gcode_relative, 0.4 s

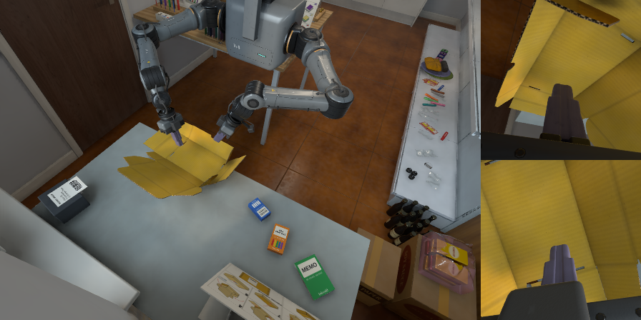R 575 -65 878, 10 35 -93, 98 -18 3, 0. L 486 78 909, 20 -42 -88, 95 31 7, 0. Base. Camera 1094 488 1705, -55 -27 -79, -50 86 6

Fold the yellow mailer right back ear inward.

T1 G91 G1 X12.5 Y-92.7 Z6.7 A7.5 B-1.2 C-5.9 S0.0
T2 G91 G1 X65.8 Y-48.4 Z-22.8 A12.8 B6.9 C-14.6 S46.2
